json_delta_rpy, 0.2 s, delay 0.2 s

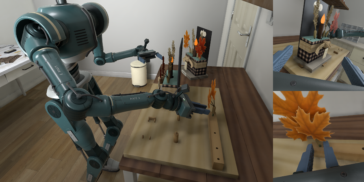R 679 -125 94, 89 31 -35, 32 -95 -1, 22. L 389 243 163, 58 -82 1, -82 -58 -1, 110. Base. Camera 594 -761 545, -27 82 -50, 96 27 -7

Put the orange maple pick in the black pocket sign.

{"right": {"position": {"x": 10.2, "y": 3.6, "z": -4.4}}}
